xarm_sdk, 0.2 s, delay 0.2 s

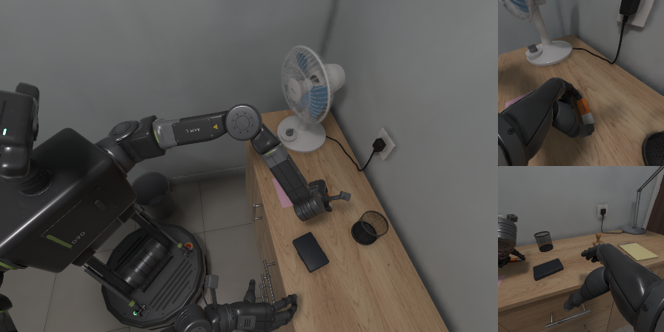R 577 146 100, 6 73 -68, 95 18 26, 96, tips 15 -12 123, 21 106 124, 4 106 125, -13 107 122, -28 104 102. L 586 533 15, 42 29 -86, 56 -83 -1, 40, tips 15 -7 124, 15 -79 125, 6 -44 71, -10 -40 63, -21 -39 57. Camera 585 24 845, -31 47 -83, 83 56 0
right.set_servo_cartesian([577.4, 146.3, 100.0, 159.0, -42.8, 115.1])
right.set_gripper_position(850)
right.move_thumb(15.3, -12.4, 122.9)
right.move_index(21.1, 105.7, 124.2)
right.move_middle(3.9, 106.3, 125.3)
right.move_ring(-12.5, 106.7, 121.6)
right.move_little(-28.2, 104.4, 102.2)
left.set_servo_cartesian([586.2, 533.2, 14.9, -179.6, -30.7, 33.6])
left.set_gripper_position(353)
left.move_thumb(15.3, -6.6, 124.4)
left.move_index(14.8, -78.9, 125.1)
left.move_middle(6.1, -44.1, 71.4)
left.move_ring(-9.9, -39.7, 62.8)
left.move_little(-20.9, -38.9, 57.3)

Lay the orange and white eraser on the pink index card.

right.set_servo_cartesian([577.7, 146.4, 99.9, 159.0, -42.8, 115.1])
right.move_thumb(14.9, -12.0, 123.1)
right.move_index(21.1, 105.6, 124.2)
right.move_ring(-12.6, 106.7, 121.6)
left.set_servo_cartesian([560.7, 526.4, 48.4, -179.6, -30.8, 26.5])
left.set_gripper_position(218)
left.move_thumb(16.3, -19.7, 124.3)
left.move_index(16.3, -67.3, 124.2)
left.move_middle(6.1, -44.1, 67.3)
left.move_ring(-9.8, -39.6, 58.8)
left.move_little(-20.7, -39.0, 53.6)
